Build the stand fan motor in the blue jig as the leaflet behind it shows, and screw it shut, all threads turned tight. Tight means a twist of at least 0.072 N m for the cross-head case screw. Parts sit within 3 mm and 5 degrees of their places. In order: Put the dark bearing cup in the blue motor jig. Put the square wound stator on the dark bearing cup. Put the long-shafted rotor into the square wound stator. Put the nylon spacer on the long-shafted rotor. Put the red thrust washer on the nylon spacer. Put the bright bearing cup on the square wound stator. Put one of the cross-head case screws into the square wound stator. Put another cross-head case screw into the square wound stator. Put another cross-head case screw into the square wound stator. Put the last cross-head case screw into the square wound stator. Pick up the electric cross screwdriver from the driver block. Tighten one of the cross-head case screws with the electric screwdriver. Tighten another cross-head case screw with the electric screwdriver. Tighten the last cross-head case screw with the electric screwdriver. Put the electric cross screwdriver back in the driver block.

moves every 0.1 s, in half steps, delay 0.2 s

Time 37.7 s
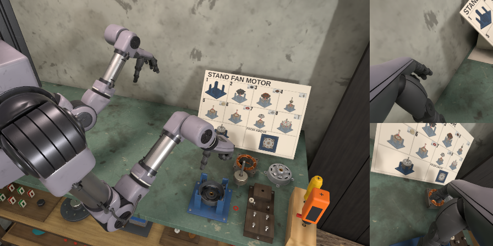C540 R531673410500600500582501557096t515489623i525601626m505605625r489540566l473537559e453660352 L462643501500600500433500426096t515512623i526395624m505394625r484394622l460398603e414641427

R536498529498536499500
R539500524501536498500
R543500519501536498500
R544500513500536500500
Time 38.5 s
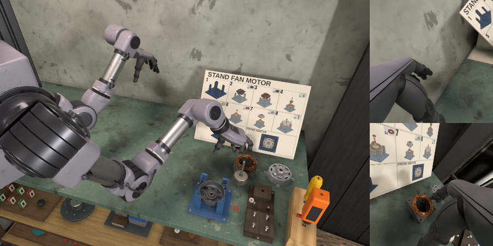C540 R547673420499600500600501506096t515489623i525601626m505605625r489540566l473537559e464651369 L462643501500600500433500426096t515512623i526395624m505394625r484394622l460398603e414641427

R553516507501536498500
R546530507500534500500
R533544505500530500500
R515550503500524500500
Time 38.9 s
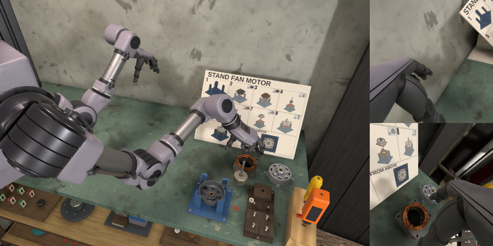C540 R558675421500600500598500479096t515489623i525601626m505605625r489540566l473537559e474645374 L462643501500600500433500426096t515512623i526395624m505394625r484394622l460398603e414641427

R504542501
R502524501501504498500
R500510500
hold
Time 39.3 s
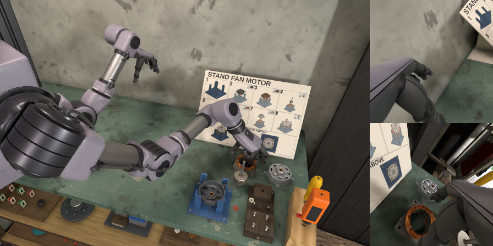C540 R563684422499600500593501463096t515489623i525601626m505605625r489540566l473537559e479640377 L462643501500600500433500426096t515512623i526395624m505394625r484394622l460398603e414641427

hold
R500500500
R500504500
R502514501
R502524501
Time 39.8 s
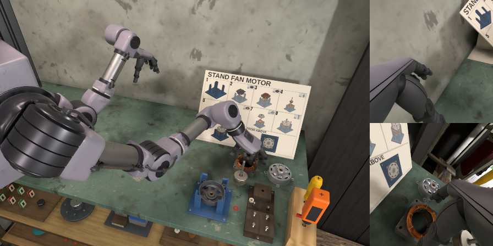C540 R563685422500600500593500462096t515489623i525601626m505605625r489540566l473537559e479640377 L462643501500600500433500426096t515512623i526395624m505394625r484394622l460398603e414641427

R502534501
R500538500498500499500t500502501i500501500m500497500
R500532500t500506501i500497499m500494500
R500518500t500509501i499494499m500491500
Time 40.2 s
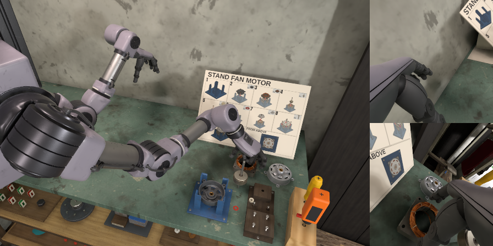C540 R563690423500600500593501463096t515489623i525601626m505605625r489540566l473537559e479640377 L462643501500600500433500426096t515512623i526395624m505394625r484394622l460398603e414641427

R500508500t500511501i499491499m500489500
Rt500505501i500495500m500489500
R501502498t501512504i500495501m500497500r500500499l500500499
Rt501526504i499487502m500490500r500500497l500500498
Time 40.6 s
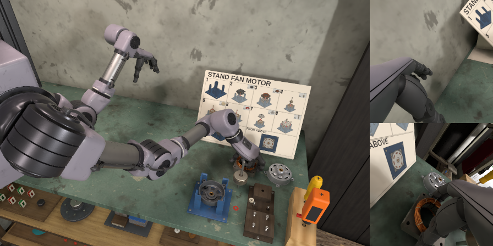C540 R563695423500600500593500462090t514492623i525596625m505597625r489540566l473537559e479640377 L462643501500600500433500426096t515512623i526395624m505394625r484394622l460398603e414641427

Rt501539500i499480501m500483499l500500497
Ri499480501m500482499r500500497
Rt501536498i498477500m500480498r500500497l500500498
Rl500500498
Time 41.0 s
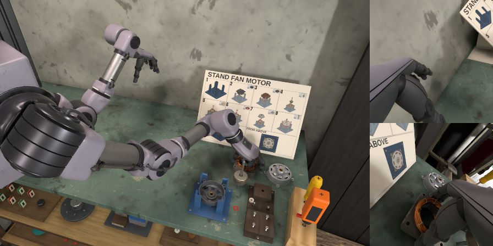C540 R563695423500600500593500462080t515500626i525595626m505595625r489540564l473537558e479640377 L462643501500600500433500426096t515512623i526395624m505394625r484394622l460398603e414641427

Rr500500497l500500498
Rm500480498r500501497l500500498
hold
Rr500501497l500501498
R500496500
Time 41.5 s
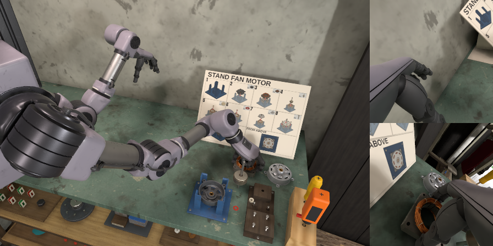C540 R564695423501600499593499463078t514501626i525594626m505594625r489540559l473537554e479640377 L462643501500600500433500426096t515512623i526395624m505394625r484394622l460398603e414641427

R500488500
R500472500502498501500r500501499l500501499
R502448501502490501500
R505428503501482498500
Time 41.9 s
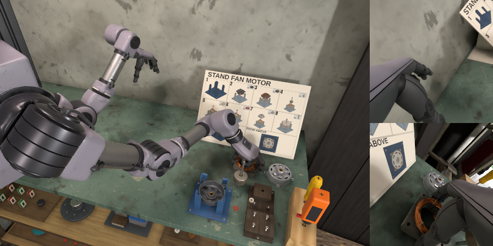C540 R563694422500600499593499463078t514500626i525594626m505594625r488541557l473538553e479640377 L462643501500600500433500426096t515512623i526395624m505394625r484394622l460398603e414641427

R502416501501472498500
R496416499500466500500t503536498r500501500l500501499
R488426497500464500500
R476438496500464500500
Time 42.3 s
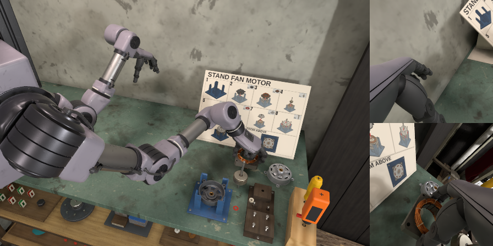C540 R563680422501600500598499478078t514500626i525593626m505594625r488542556l473539552e477643374 L462643501500600500433500426096t515512623i526395624m505394625r484394622l460398603e414641427

R467452495500466500500
R459462496500464500500
R455472496500464500500
R451482493500466500500
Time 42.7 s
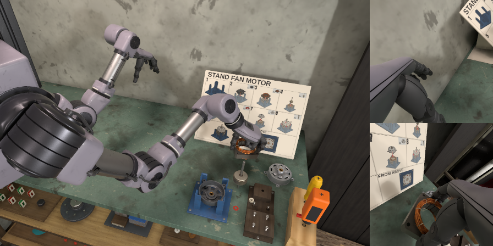C540 R557669421501600500600499505078t514500625i525593626m505594625r488543556l472540551e472648370 L462643501500600500433500426096t515512623i526395624m505394625r484394622l460398603e414641427

R452488492500466500500
R454492490500464500500
R452494489500464500500t504536499
R454494483499464502500
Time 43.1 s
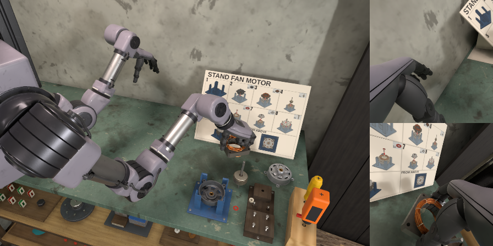C540 R547666420501600500596499528078t514500625i525593626m505593625r488543556l472540551e466652367 L462643501500600500433500426096t515512623i526395624m505394625r484394622l460398603e414641427

R457494478499464502500
R463494472500466500500
R466496465502464501500
R470496458501464503500
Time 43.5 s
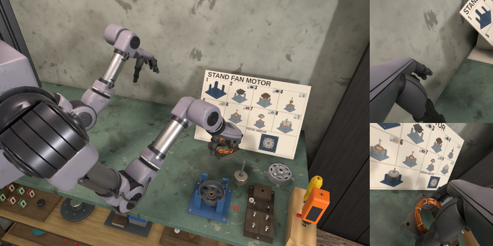C540 R537666416501600500585499553078t515500626i525593626m505593625r488543556l472540551e460656361 L462643501500600500433500426096t515512623i526395624m505394625r484394622l460398603e414641427

R478496454499464502500
R482496449500464500500
R488496443500466500500
R491496438499466502500
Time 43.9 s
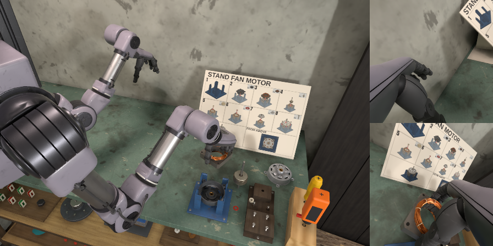C540 R530666408501600500568499574078t515500626i525593626m505593625r488543556l472540551e460660348 L462643501500600500433500426096t515512623i526395624m505394625r484394622l460398603e414641427

R493494435501464503500
R495498433502466501500
R495506436500472500500
R494514452501478503500
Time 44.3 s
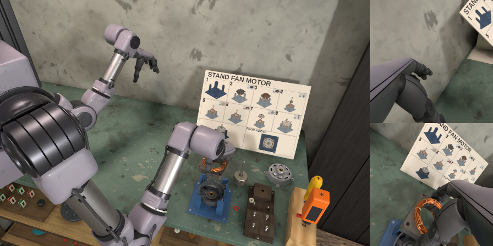C540 R527666395501600501545499589078t515500626i525593626m505593626r488543556l472540551e471658321 L462643501500600500433500426096t515512623i526395624m505394625r484394622l460398603e414641427

R496518473501486503500
R501516491501494503500t502536499i499479500
hold
R503498499500500500500
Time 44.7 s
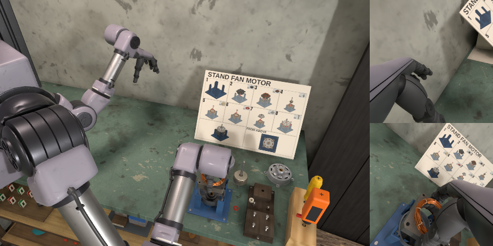C540 R526669385501600501529499596078t515500626i525593626m505593626r488543556l472540551e480647295 L462643501500600500433500426096t515512623i526395624m505394625r484394622l460398603e414641427

hold
hold
R504504501501500498500
R506514502
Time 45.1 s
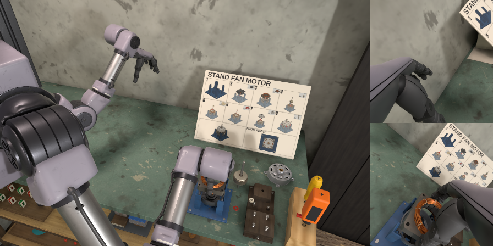C540 R526671385501600501528499596078t515500626i525593626m505593626r488543556l472540551e480647295 L462643501500600500433500426096t515512623i526395624m505394625r484394622l460398603e414641427

R504526501501500498500
R502530501
R500532500
R502528501
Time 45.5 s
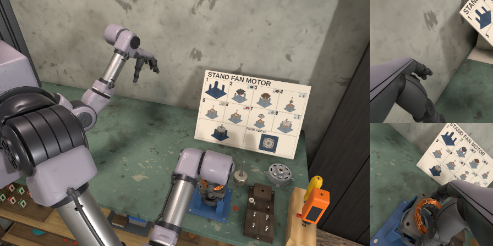C540 R527674385502600502528498596078t515500626i525593626m505593626r488543556l472540551e477648295 L462643501500600500433500426096t515512623i526395624m505394625r484394622l460398603e414641427

R503522499t501535499i499479500
R502518497i499480500m500483499
R502518497
R501516496499500502500
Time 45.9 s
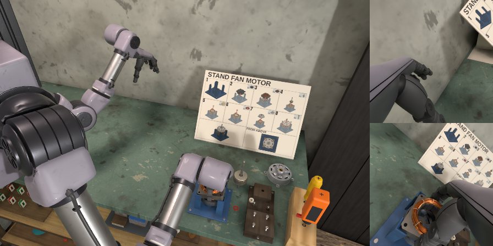C540 R527680385502600502528497596078t516499625i525592626m505592625r488543556l472540551e473651297 L462643501500600500433500426096t515512623i526395624m505394625r484394622l460398603e414641427

Rt501539498i499482500
hold
hold
R501508498
R501500498
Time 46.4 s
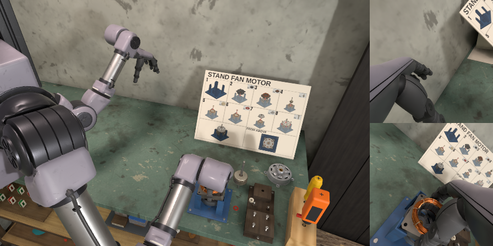C540 R527680385502600503528497596078t516499625i525592626m505592625r488543556l472540551e473651297 L462643501500600500433500426096t515512623i526395624m505394625r484394622l460398603e414641427

R500490500499500504500
R500480500502500508500
R504474501505500518500
R507472500509500526500
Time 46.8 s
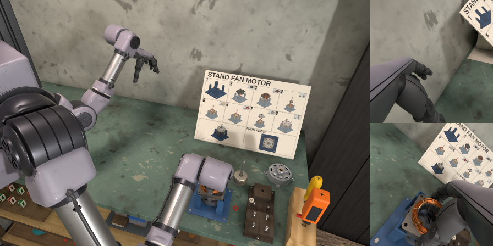C540 R527680385500600502528498596078t514500625i525593626m505593626r488543556l472540551e474650297 L462643501500600500433500426096t515512623i526395624m505394625r484394622l460398603e414641427

R508474498509500523500
R504478498506500519500t505538498i498480500m500482497
R503484499504500512500
hold
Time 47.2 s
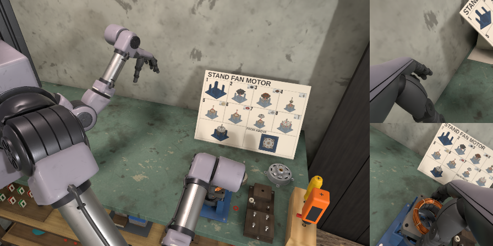C540 R527675385483598508528497596078t513500625i525593626m505593626r488543556l472540551e486640290 L462643501500600500433500426096t515512623i526395624m505394625r484394622l460398603e414641427

hold
R500496500
hold
R500500500501500496500
R500506500498502492500
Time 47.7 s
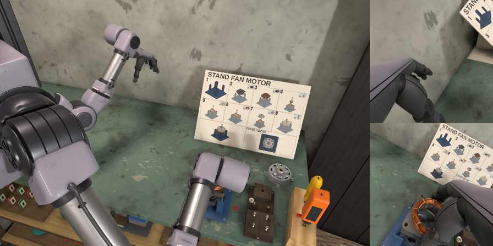C540 R527674385481598509529497596078t515500625i525593626m505593626r488543556l472540551e487639289 L462643501500600500433500426096t515512623i526395624m505394625r484394622l460398603e414641427

R500510500
R499510502499500497500
R502510501
R502512501
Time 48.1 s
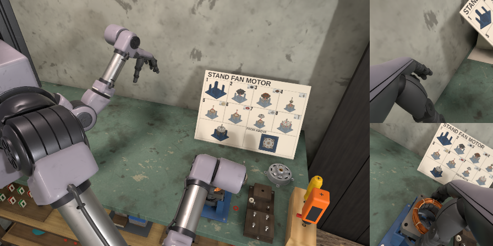C540 R527676385485598508529497596078t515500625i525593626m505593626r488543556l472540551e484641290 L462643501500600500433500426096t515512623i526395624m505394625r484394622l460398603e414641427

R502514501
R500518500
R500514500
R500510500
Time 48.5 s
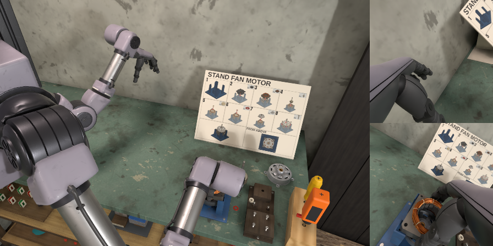C540 R527680385485599508529497596078t515500625i525593626m505593625r488543556l472540551e482644292 L462643501500600500433500426096t515512623i526395624m505394625r484394622l460398603e414641427

R500504500
hold
hold
R500500500t503529500i499485500m500487498
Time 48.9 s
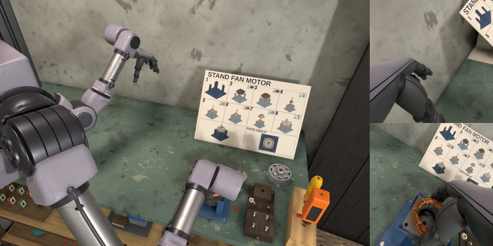C540 R527683385485599508529496596078t515499625i525593626m505593625r488543556l472540551e480645293 L462643501500600500433500426096t515512623i526395624m505394625r484394622l460398603e414641427

Rt501510501i500495501m500495500
Rt500499500i500501500m500501500
hold
Ri500501500m500501500
Rt500500501
Rt500498500i500503500m500503500
Rt500494499i500504501m500508500r500499503l500499502
R500496500t501493498i500505500m500508500r500498506l500499504
R500484500t501494498i500505499r500497507l500499505
R500468500t500502500i500498499m500496499r500498507l500499507
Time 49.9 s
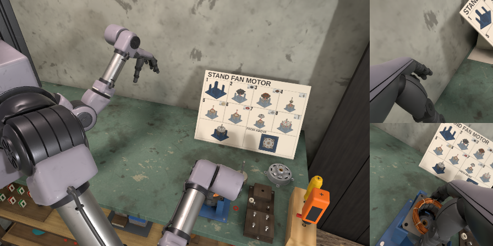C540 R527683385485599508529496596089t515494625i525598626m505598626r488543557l472540551e480645293 L462643501500600500433500426096t515512623i526395624m505394625r484394622l460398603e414641427

R500450500t500508501i500497499m500491500
R503432502499500497500t500511501i499494499m500488500l500499503
R509416504497500493500t500508500m500495500r500500501
R523410513496500492500i500499499m500495500
